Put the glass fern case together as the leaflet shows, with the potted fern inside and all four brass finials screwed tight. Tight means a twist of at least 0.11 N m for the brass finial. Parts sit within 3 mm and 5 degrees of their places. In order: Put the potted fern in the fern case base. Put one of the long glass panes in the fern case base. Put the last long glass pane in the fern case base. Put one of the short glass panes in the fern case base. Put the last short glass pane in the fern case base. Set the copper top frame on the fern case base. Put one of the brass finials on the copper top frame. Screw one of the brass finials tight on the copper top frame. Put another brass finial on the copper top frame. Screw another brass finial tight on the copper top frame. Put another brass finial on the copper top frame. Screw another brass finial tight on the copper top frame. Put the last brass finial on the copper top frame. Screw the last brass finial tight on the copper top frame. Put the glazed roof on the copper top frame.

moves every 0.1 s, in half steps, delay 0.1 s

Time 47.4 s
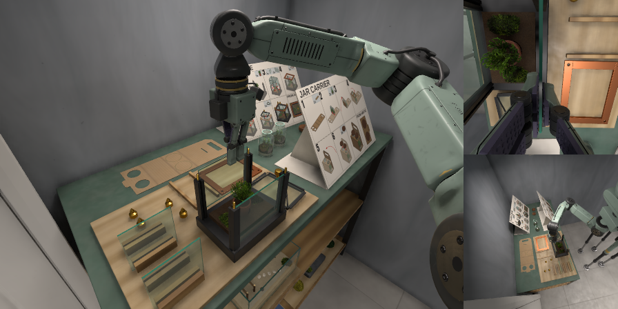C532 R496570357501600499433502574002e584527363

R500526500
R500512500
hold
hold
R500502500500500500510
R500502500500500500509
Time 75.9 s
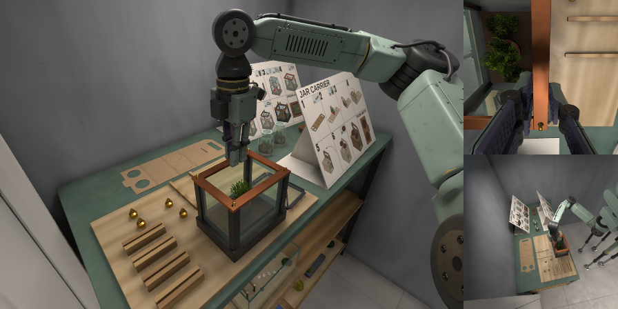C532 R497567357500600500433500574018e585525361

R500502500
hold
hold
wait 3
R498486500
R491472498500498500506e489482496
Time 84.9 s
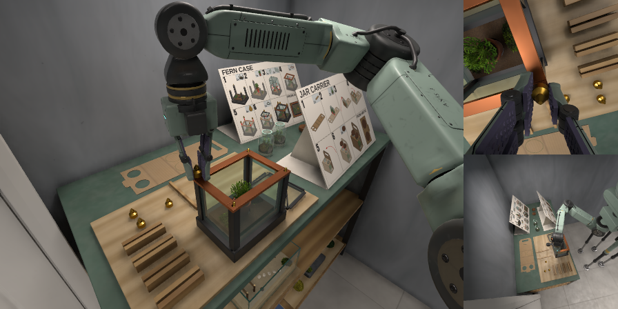C532 R478565340500600500402500479017e564518361

R500502500500614500500
R500502500500614500500e500504502
R500502500500616500500e499510504
R500502500500614500500e500504502
R500502500500614500500e500502502
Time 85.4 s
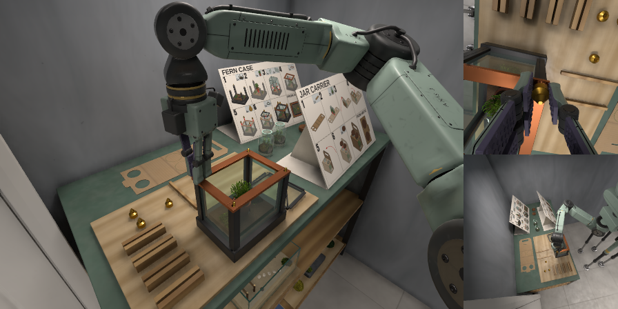C532 R478565340500600500432500573017e564518361

R500502500500616500500e502498500
R500502500500614500500e502500500
R500502500500612500500e502500500
R500502500500612500500e501508504
R500502500500616500500
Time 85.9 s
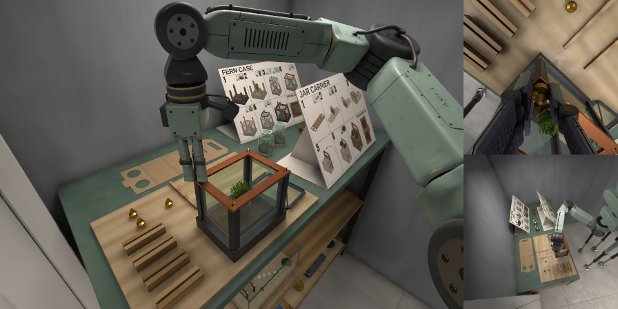C532 R478565340500600500518500598017e564518361

R500502500500614500500e500504502
R500502500500614500500e500506502
R500502500500614500500e496508503
R500502500500614500500e502498500
R500502500500614500500e500500500
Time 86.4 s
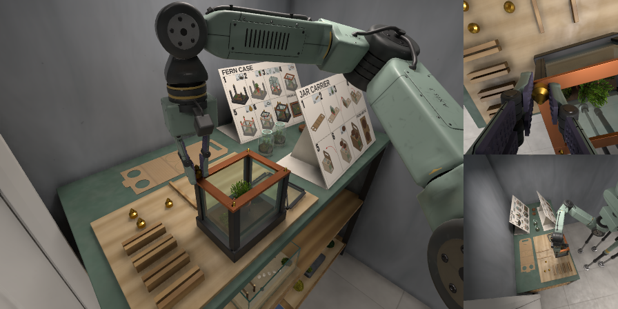C532 R478565340500600500597500524017e565519361

R500502500500614500500e502496498
R500502500500612500500e500502500
R500502500500608500500
R500502500500590500500
R500502500500562500500
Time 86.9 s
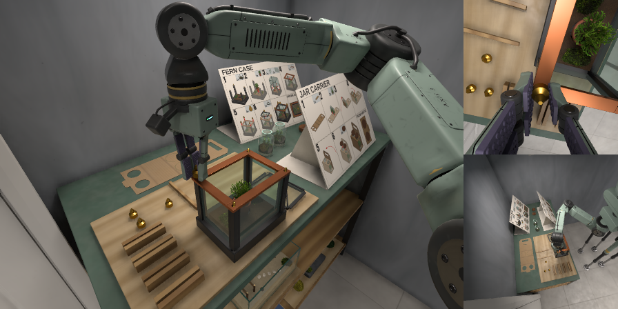C532 R478565340500600500573500432017e565516360

R500502500500532500500
hold
hold
R500502500500498500510
R500502500500498500509
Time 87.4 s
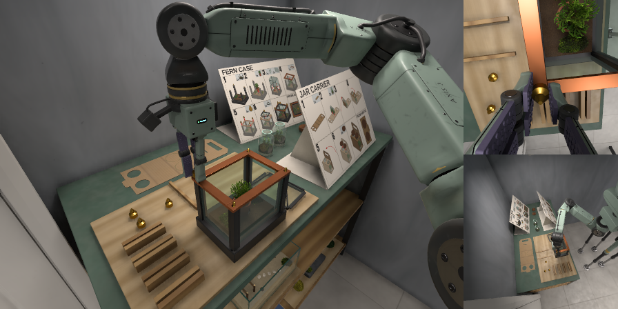C532 R478565340500600500557500418017e566515359

hold
hold
R500500500500496500500
R500500500500480500500
R500500500500456500500
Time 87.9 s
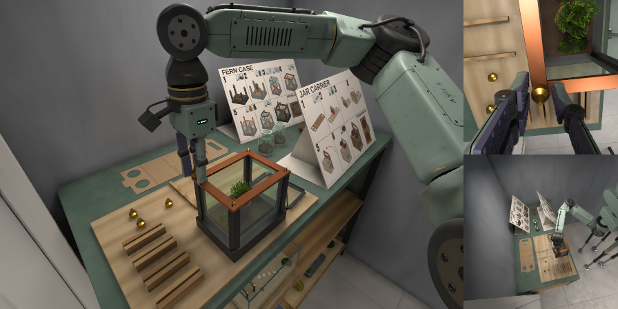C532 R478566340500600500560500420026e566516360

R500500500500424500500e491530514
R500500500500400500500
R500500500502386500500e487542517
R500502500502382500500
R500500500500380500500e486534511
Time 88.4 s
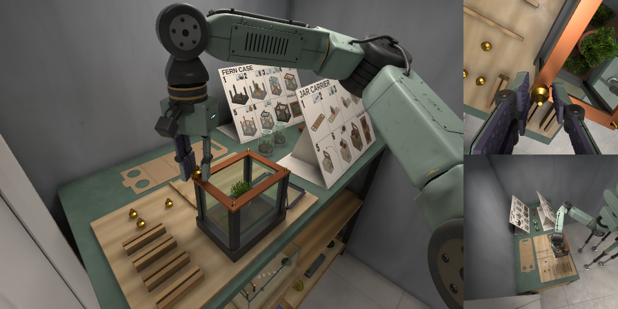C532 R478566340500600500597500476026e563523363

R500500500500382500500e496508503
R500500500500380500500e498502500
R500500500500382500500e500494498
R498500500500382500500e498502500
R500500500502382500500e500494498
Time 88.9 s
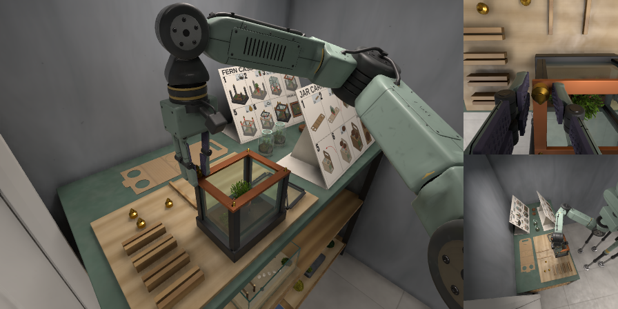C532 R478566340500600500559500581026e562527364

R500500500500382500500e498502500
R500500500500384500500e502494498
R498502500500382500500e498502500
R500500500500382500500e500494498
R500500500500382500500e498502500
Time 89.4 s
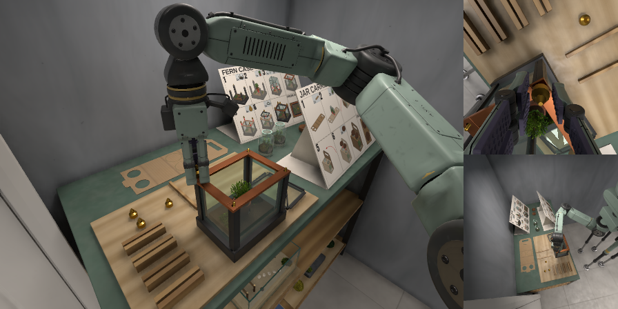C532 R478566340500600500457500590026e562527364

R500500500500384500500e502494498
R500500498500382500500e496508503
R500500500500382500500e500500500
R500500500500384500500e498506502
R500500500500386500500e504492497
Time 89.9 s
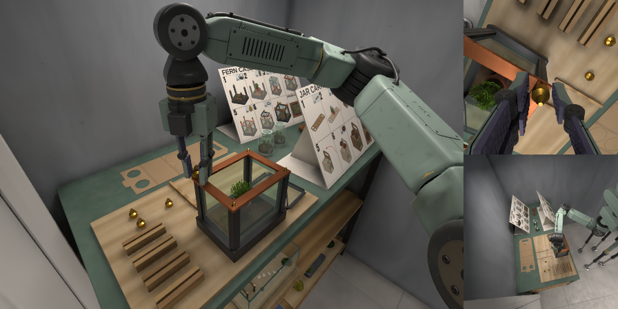C532 R478566340500600500402500518026e562527364

R500502498500408500500e504496499
R500500500500436500474
R500500500500468500500
hold
R500500500500498502500
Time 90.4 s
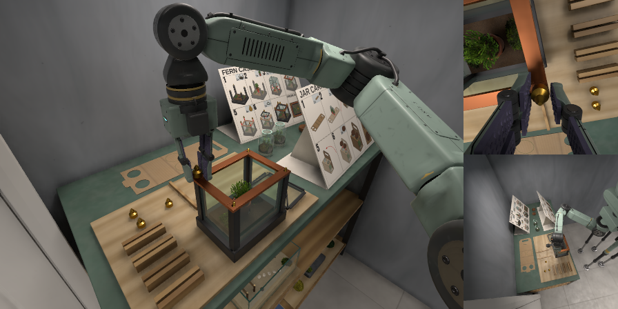C532 R478566340500600500414500449018e561528364

hold
R500500500500500500500
R500500500500504500500
R500500500500522500500e503484495
R500500500500546500500
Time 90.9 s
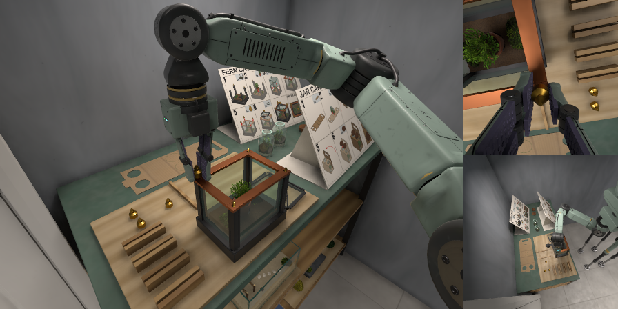C532 R478566340500600500414500449017e562528364

R500500500500578500500e510470490
R500500500500604500500e511460486
R500500500500618500500e513452481
R500500500500620500500e506478491
R500500500500620500500
